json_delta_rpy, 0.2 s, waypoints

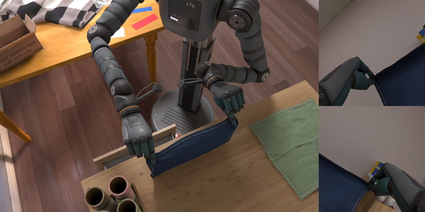R 601 153 1090, 45 54 -71, 45 54 71, 0, tips 13 41 125, 16 52 126, 6 45 63, -11 43 56, -22 42 51. L 378 308 1089, 58 72 -38, -23 -30 -92, 0, tips 9 -43 124, 17 -50 125, 6 -45 63, -10 -43 56, -22 -41 51. Camera 776 295 1779, -42 -26 -87, -49 87 -2

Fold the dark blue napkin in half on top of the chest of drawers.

{"right": {"position": {"x": 22.0, "y": 32.6, "z": -48.1}, "rotation": {"roll": -2.7, "pitch": -0.8, "yaw": -1.7}, "thumb": {"thumb_x": 3.9, "thumb_y": 19.8, "thumb_z": -7.3}, "index": {"index_x": 3.8, "index_y": -18.9, "index_z": -7.7}, "middle": {"middle_x": 0.0, "middle_y": -0.8, "middle_z": 0.6}, "ring": {"ring_x": 0.7, "ring_y": -0.4, "ring_z": 0.3}, "little": {"little_x": 0.7, "little_y": -0.9, "little_z": 0.5}}, "left": {"position": {"x": 22.0, "y": 32.3, "z": -48.6}, "rotation": {"roll": -9.0, "pitch": 6.3, "yaw": -2.7}, "grip": 0.01, "thumb": {"thumb_x": 8.3, "thumb_y": -17.6, "thumb_z": -6.4}, "index": {"index_x": 3.3, "index_y": 17.5, "index_z": -7.9}, "middle": {"middle_x": 0.0, "middle_y": 0.0, "middle_z": -0.1}, "ring": {"ring_x": -0.1, "ring_y": -0.3, "ring_z": -0.2}, "little": {"little_x": 0.7, "little_y": 0.8, "little_z": 0.7}}}
